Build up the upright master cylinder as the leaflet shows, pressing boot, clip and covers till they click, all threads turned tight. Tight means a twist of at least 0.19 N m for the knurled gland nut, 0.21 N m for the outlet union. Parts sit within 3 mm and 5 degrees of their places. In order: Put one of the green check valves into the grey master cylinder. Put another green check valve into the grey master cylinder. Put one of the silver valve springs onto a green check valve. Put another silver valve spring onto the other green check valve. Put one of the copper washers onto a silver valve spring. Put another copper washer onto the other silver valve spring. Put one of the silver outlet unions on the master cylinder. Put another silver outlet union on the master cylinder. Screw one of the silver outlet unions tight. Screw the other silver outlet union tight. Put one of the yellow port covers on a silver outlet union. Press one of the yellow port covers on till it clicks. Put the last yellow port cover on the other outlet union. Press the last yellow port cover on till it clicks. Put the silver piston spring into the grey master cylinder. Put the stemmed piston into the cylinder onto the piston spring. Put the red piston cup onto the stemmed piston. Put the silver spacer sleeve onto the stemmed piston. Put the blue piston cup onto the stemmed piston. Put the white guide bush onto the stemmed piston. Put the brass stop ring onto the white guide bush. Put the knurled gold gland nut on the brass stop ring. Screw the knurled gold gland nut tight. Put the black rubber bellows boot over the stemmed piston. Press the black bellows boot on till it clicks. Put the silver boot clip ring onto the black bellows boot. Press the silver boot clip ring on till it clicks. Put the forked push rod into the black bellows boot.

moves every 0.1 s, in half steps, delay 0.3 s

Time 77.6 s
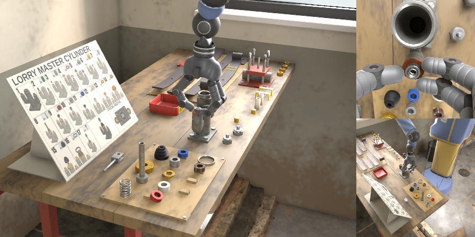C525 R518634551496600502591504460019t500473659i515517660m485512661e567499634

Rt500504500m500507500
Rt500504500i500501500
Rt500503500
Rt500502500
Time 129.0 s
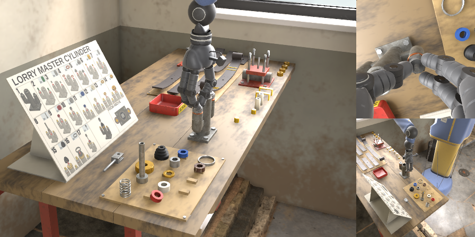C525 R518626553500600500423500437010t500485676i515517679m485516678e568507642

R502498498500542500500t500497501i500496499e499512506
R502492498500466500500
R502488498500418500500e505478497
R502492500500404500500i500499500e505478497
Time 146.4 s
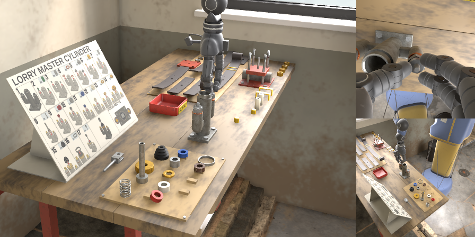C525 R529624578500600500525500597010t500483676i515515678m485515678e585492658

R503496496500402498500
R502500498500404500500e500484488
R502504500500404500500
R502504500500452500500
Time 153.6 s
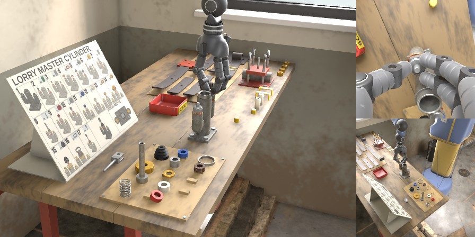C525 R528625579500600500569500427010t500483676i515515678m485517679e584504664

R505494497500400500500e501484492
R503496496500400498500m500502501
R502498498500400498500i500499500m500502501e501486494
R502498498500400498500m500502501
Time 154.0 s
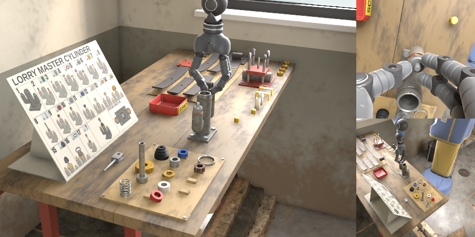C525 R528624579500600500599500486009t500483676i515517678m485513677e585501663

R503496496498400500500e503484494
R503496494498400500500
R503496496500400498500
R502498498500400498500e500484490
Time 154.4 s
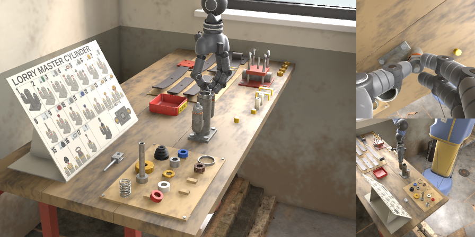C525 R528624578500600500577500564009t500483676i515515678m485515678e585496661

R502498498500402500500
R504496499500400500500e503482492
R505496497500400498500
R502496498500402498500e502480488
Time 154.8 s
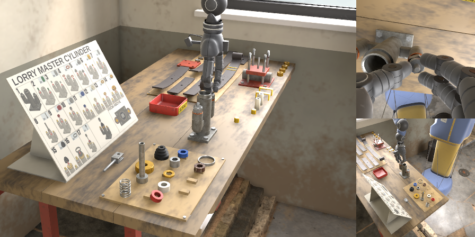C525 R528624578500600500523500597010t500483676i515515678m485515678e585493659

R502500498498402498500
R502502500500400498500
R502502500500412500500e498486488
R502504498500482500500
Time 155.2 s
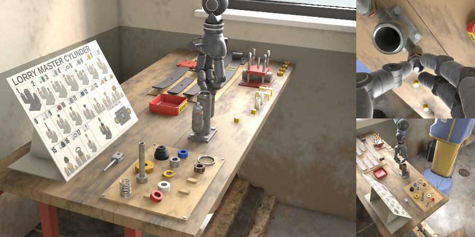C525 R529624578500600500452500588010t500483676i515515678m485515678e585488656

R503504496500558500500
R500504498500594502500e495530515
R500502498500600502500
R501502496500600502500t500500501
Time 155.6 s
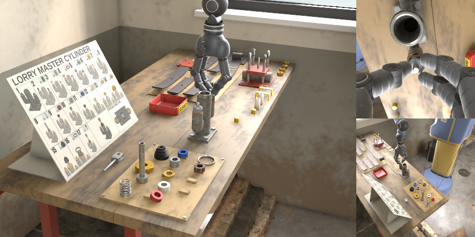C525 R529625578501600500425500566009t500483676i515515678m485515678e585485654

R500502498502600502500m500501501e496528514
R500502498502602502500
R502502498500602502500e498528514
R502502498500602502500
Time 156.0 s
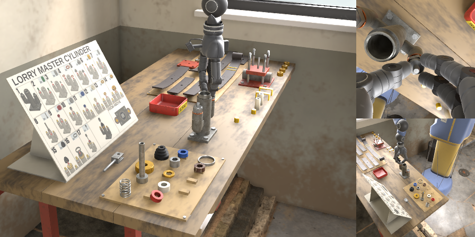C525 R529625578500600499488501599010t500483677i515515678m485515678e585491658

R500504500500600502500t500499500
R500504500502602500500e495526507
R502504498502602500500m500499500
R503504496502602502500
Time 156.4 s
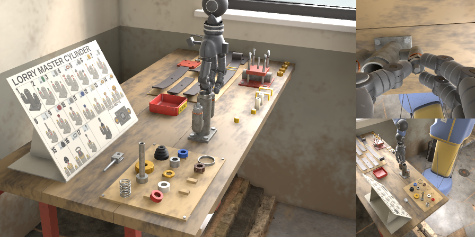C525 R529625578500600499558501582010t500483677i515515678m485516678e585495660

R502504498500602502500e498522510
R502504498500602502500
R502502498502600502500
R502502500502600502500
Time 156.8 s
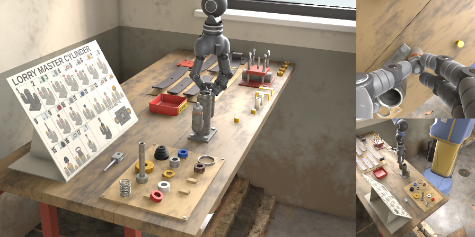C525 R528625579500600500598500521011t500483677i515515678m485516678e584500662

R502502500502600502500t500501499e497526508
R504502501502598502500m500498500
R502498498502536500500e499508504
R500492498500456500500m500498501
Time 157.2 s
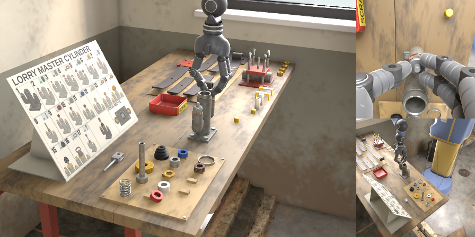C525 R528625579500600500587500451011t500482677i515515678m485516678e584504664

R501490496500412500500e503480494
R503490496500402500500e502478490
R503494494500400498500m500500499e501482494
R503498496500400498500m500501499
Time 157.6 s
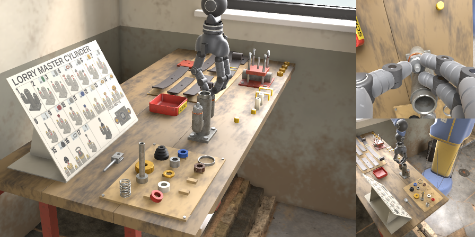C525 R528625579500600500584500446010t500483676i515516678m485515679e584505664

R501496496500400500500t500500501e501486494
R502498498500400500500
R504496499500400498500e501484492
R505496497500400498500
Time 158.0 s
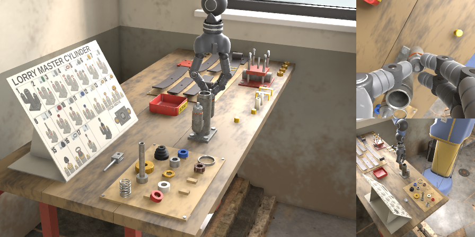C525 R528624578500600500599500516009t500483676i515516678m485515678e584500662

R503496496498400498500e501482492
R503498496498400498500
R502498498500400500500
R504498499500402500500e502482490
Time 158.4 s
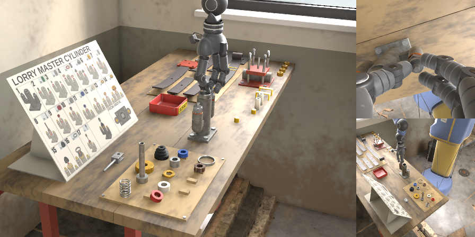C525 R529624578500600500562500578010t500483677i515516678m485515678e585496661

R504496499500400498500
R503496496500400498500
R502498498500402500500e502482488
R502500498498400500500
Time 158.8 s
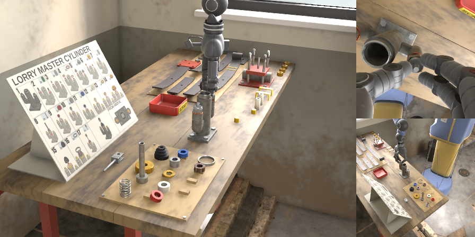C525 R529624578500600500493500600010t500483677i515516678m485515678e585491658

R504502501498400498500
R502502498500426498500
R502500498500466500500
R500498498
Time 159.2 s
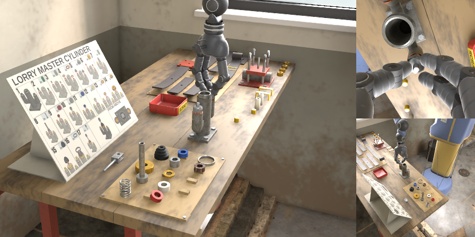C525 R529624578500600500428500569010t500483677i515516678m485515678e586487656

R502498498500500500500
R502498498t500500499
R500500498502526500500e496506499
R500502498502566502500
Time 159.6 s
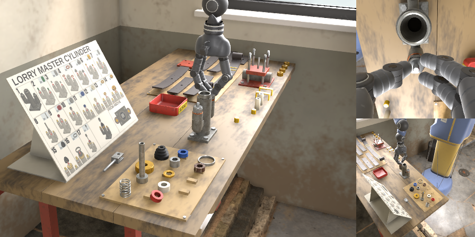C525 R529625579500600500413501550010t500483677i515516678m485515678e586485655

R501502496500592502500
R502502498500598502500e495528515
R500500498500600502500
R501500496502600502500
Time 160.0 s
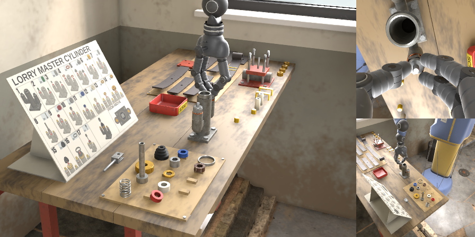C525 R529625578500600500433500574010t500483676i515516678m485516678e585487655

R500500498502602502500t500500501e496528512
R500500498500600502500
R500500498500600502500t500501500i500498499m500498499e498526512
R500502500502600500500t500502498i500495498m500496498
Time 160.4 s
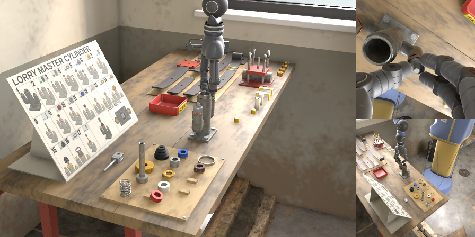C525 R529625578500600500499500600011t500483676i515516678m485517678e585492658

R500502498502602500500t500502499
R500502498502602500500i500496499m500496499e495524507
R502500498502600502500
R502502498502600502500e497522508
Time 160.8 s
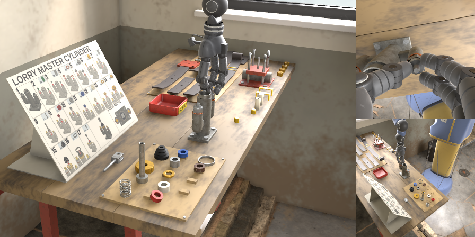C525 R529625578500600499567501574010t500484676i515515678m485516678e585496661

R502502498500600502500
R500502498500600502500e498524510
R500502498500600502500
R502502498502602502500
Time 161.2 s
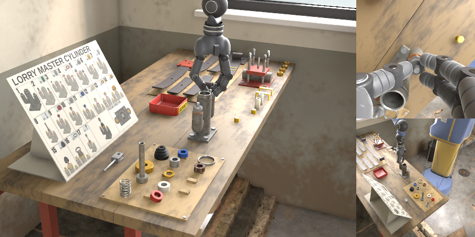C525 R528625579500600500599500510009t500484676i515515678m485517678e584500662

R502502498502600502500t500503499i500495498m500494498e498524510
R500500498500564500500
R500494498500486500500
R500488498500426500500e504486499
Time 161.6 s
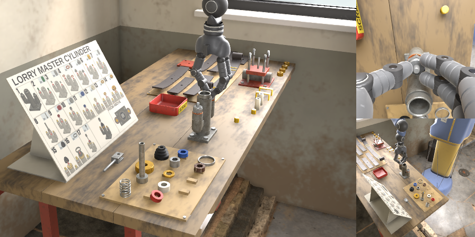C525 R529625579500600500580500440009t500484676i515515678m485516678e584505664

R501488496500402500500m500495498e505476495
R501490496500400500500e503478494
R503494496500398498500i500497499e501484494
R502496498500400498500t500499500i500499500m500500501
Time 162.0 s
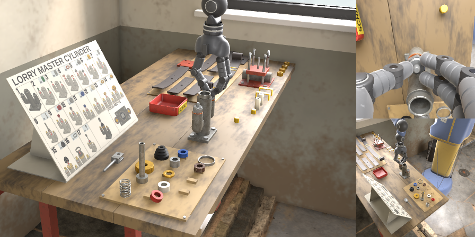C525 R528625579500600500589500454006t500486675i515514678m485515678e584505664

R503498496498400498500t500496502i500504502m500503502e501488494
R503498496498400500500
R503498496500400500500i500503501m500504501e501482492
R505498497500402500500
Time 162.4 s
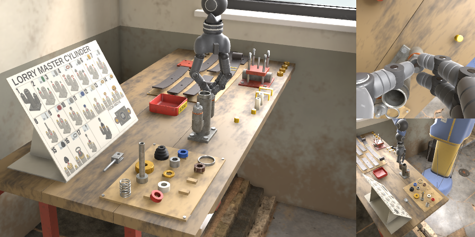C525 R528624579500600500596500527004t500486675i515512677m485512677e584500662

R503496496500400498500
R504498499500400498500e501484492
R502496498500400498500
R502494498500400500500e504480490
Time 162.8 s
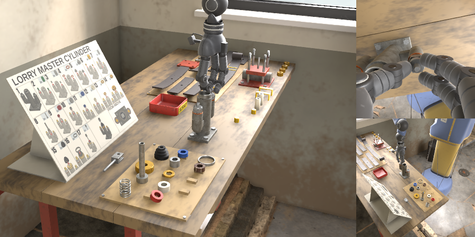C525 R529624578500600500554500584010t500483677i515515678m485516678e585496660

R502496498498400498500
R504498499498402498500e502482490
R502500498500400498500
R502502498500400500500
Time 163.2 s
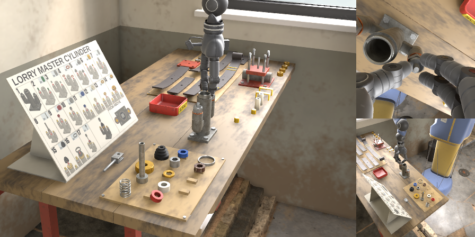C525 R529624578500600500482500598010t500483677i515515678m485516678e585491658

R502504498500424500500
R502504498500498500500e498506502
R502504498500568500500e496520510
R502502498500598502500
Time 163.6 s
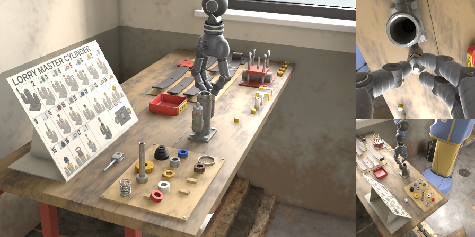C525 R529625578500600500422500562010t500483677i515515678m485516678e585487655

R502502500502602502500t500501500
R502502498500602500500e494530513
R502502498500604500500t500501499m500499500
R502502498502602502500
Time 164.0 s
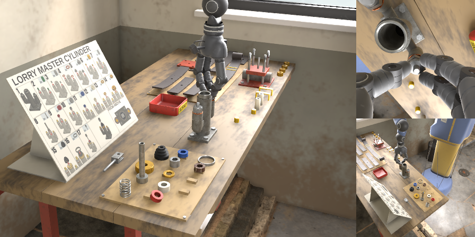C525 R529625578500600499456500590011t500483677i515515678m485516678e585489657

R502502498502602502500e496528512
R502502498500602500500i500501501
R500502498500602500500t500498501e496526510
R500502498502604500500
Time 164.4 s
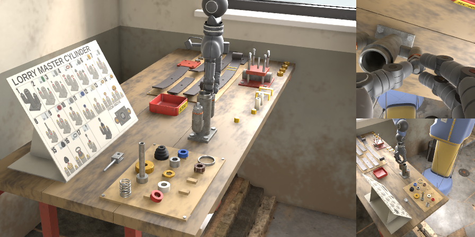C525 R529625578500600500528501596008t500485676i515515678m485515678e585494659

R500500500502604500500i500500499
R502500500502602502500t500499501e498522510
R502500500502602502500t500499501
R502500498502602502500m500498499
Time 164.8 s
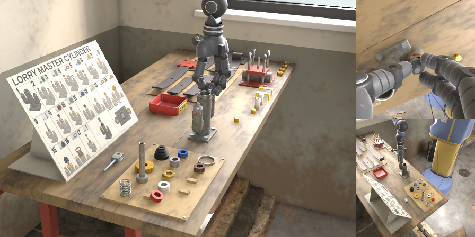C525 R528626578500600499585500552010t500484676i515516679m485516679e584498661

R502500500500604500500e498524510
R502500500500604500500
R504500499502602502500m500497498
R504498499502588502500m500496498e499518506
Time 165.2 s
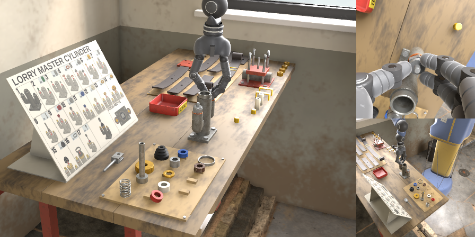C525 R528626579499600500598501482012t500482677i515516678m485517679e584503663

R502494498500520500500
R501488496500446498500t500501500m500495499
R501488496500408498500e501482494
R503492496500400500500m500498500e503480494
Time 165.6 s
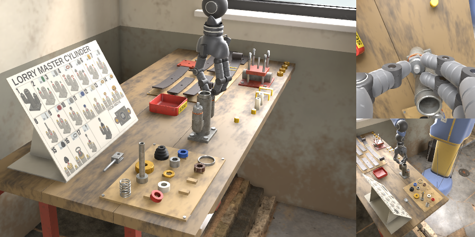C525 R528626579500600500568500426012t500482677i515516678m485518678e584506665

R503494496500398500500m500501500e503484496
R502498498500400498500
R501496496498400498500e501486494
R503496496498400498500m500501501
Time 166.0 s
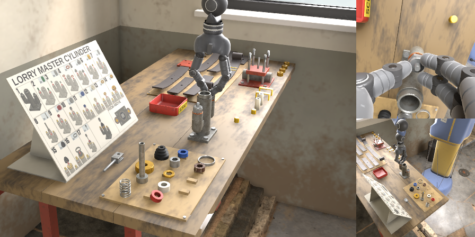C525 R528624579499600500599501483009t500483677i515516678m485513677e584502663

R503496496500400500500e503480492
R505498497500402500500
R503496496500402498500
R502498498500400498500e499486492
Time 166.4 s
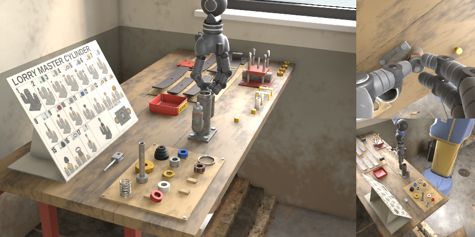C525 R528624578500600500584500554010t500483677i515516678m485515678e585499662

R502498498498400498500
R504496499498400500500e503482492
R504496499500400500500
R505496497500402500500
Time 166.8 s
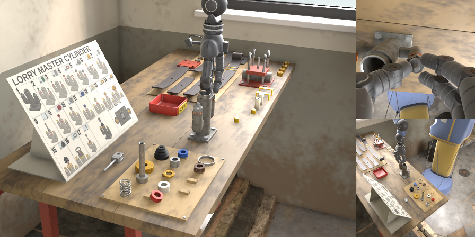C525 R529625578500600500526500596010t500483677i515516678m485516678e585494659

R502498498500400498500e500484488
R500500498500400498500
R502504498500406498500
R502504498500468500500e498500498
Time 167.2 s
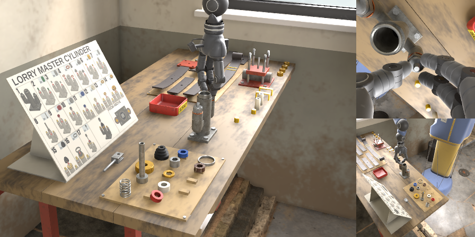C525 R529624578500600500455500589010t500483677i515516678m485516678e585490658

R502504498500546502500
R502502498500590502500
R500502498500600502500t500500499e495530515
R500502498500600500500m500499499
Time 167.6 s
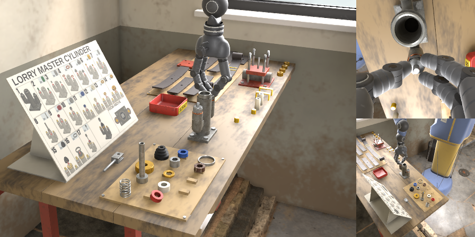C525 R529625578500600500423500564011t500483677i515516678m485516679e585487655

R498500498502602502500e496526512
R498500498502602502500t500501500
R500500498502602502500e496526512
R500500498500604502500i500499500
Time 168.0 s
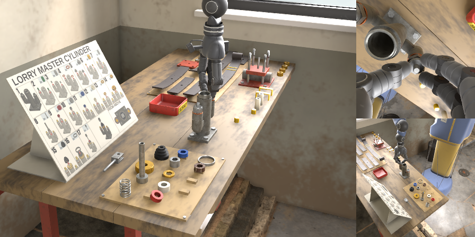C525 R529626578501600499484501599011t500482676i515516678m485516678e585492658

R500502498502604500500e495524507
R500504498502602500500t500498501
R500500498502602500500
R502500500502602500500e496524510
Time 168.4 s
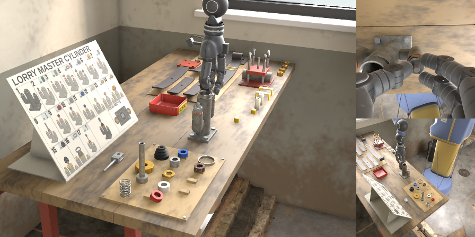C525 R529625578500600499555501584009t500484676i515516678m485516678e585496661

R502500500502600502500t500499501
R502500500502600502500e498522510
R502500500502600502500m500498499
R502498498500602500500m500497499e499520508
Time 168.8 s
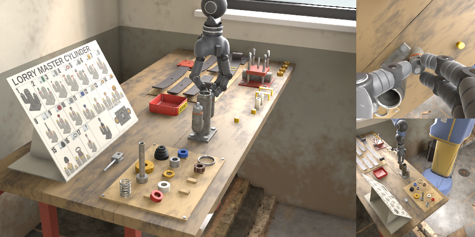C525 R528626578500600499597500525011t500483677i515516678m485517678e584501662

R504500499500600500500
R504498499502600502500t500501500m500496499
R502498498502574502500
R502500498500534500500m500496499e500506502
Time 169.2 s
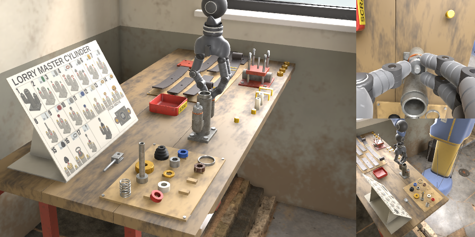C525 R528626579500600500588500453012t500482677i515516678m485517678e584504664

Rt500502499m500495499
hold
hold
R502490498500480500500t500492499i500509500m500505499
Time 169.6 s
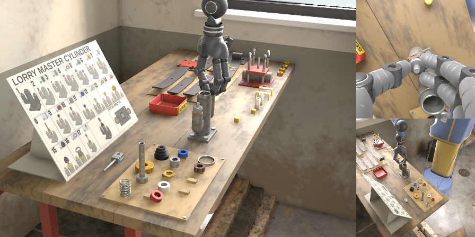C525 R528626579500600500560500420012t500482677i515516678m485517678e584507665

R502478498500450498500t500486499i500513500m500512499
R501476496501426496500t500486499m500513499
R501484494501416496500t500494500m500509500e496482487
R499500494499412496500e494482485
